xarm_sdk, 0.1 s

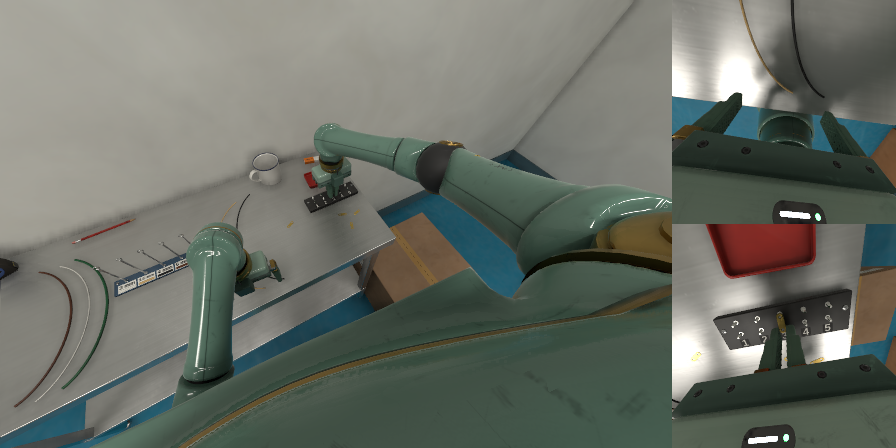R 566 -211 35, 0 -1 -100, 10 -99 1, 8. L 346 91 60, 0 0 -100, 0 -100 0, 110. Camera 113 -28 612, 49 -21 -84, -40 -92 0
right.set_servo_cartesian([565.7, -210.8, 35.1, 179.5, 0.3, 5.9])
right.set_gripper_position(65)
left.set_servo_cartesian([345.9, 90.7, 59.9, -180.0, 0.0, 0.0])
left.set_gripper_position(850)

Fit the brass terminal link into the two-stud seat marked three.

right.set_servo_cartesian([566.1, -210.9, 31.6, 179.5, 0.3, 5.9])
right.set_gripper_position(45)
